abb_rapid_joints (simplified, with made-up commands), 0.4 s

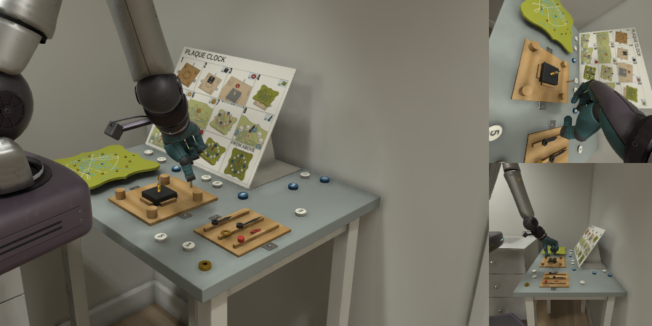R joints 2 31 -3 131 -44 -25 -14, 460 15 90, 24 -28 -93, 65 76 -7, 17, tips 17 23 107, 17 68 108, 6 43 74, -10 40 66, -21 39 60. Torso joints 713. Base. Camera -263 -646 507, 75 55 -37, 59 -81 2
MoveAbsJ [1.9,31.1,-2.7,131.2,-44.1,-24.7,-14.1], v10, fine, tool0;
g_MoveTo 17.3;
Set_thumb [17.1,23.4,106.6];
Set_index [17.1,68.2,107.9];
Set_middle [6.0,43.3,74.1];
Set_ring [-10.0,40.3,66.2];
Set_little [-21.5,39.0,59.6];
Set_torso [713.3];
Set_base [0.0,0.0,0.0];

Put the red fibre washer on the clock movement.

MoveAbsJ [-6.7,32.9,-15.5,132.0,-20.0,-26.8,-21.5], v150, fine, tool0;
g_MoveTo 13.5;
Set_thumb [16.7,26.5,105.4];
Set_index [17.3,64.0,106.7];
Set_middle [6.0,43.3,72.8];
Set_ring [-10.0,40.2,65.2];
Set_little [-21.5,39.0,58.4];
Set_base [0.0,-0.2,0.0];
